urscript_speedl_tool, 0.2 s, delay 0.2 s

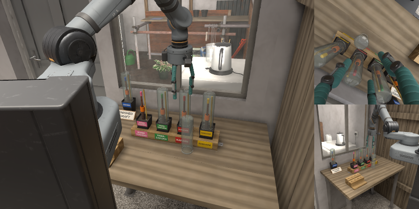R 76 425 870, 0 100 0, -55 0 -84, 75. Base. Camera 723, -3 48 87, 100 5 0

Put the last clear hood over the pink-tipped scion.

speedl(in_tool([0.050, 0.022, 0.157, 0.00, 0.00, -0.11]), a=5)
rq_move(105)
set_base([0.000, 0.000, 0.00])
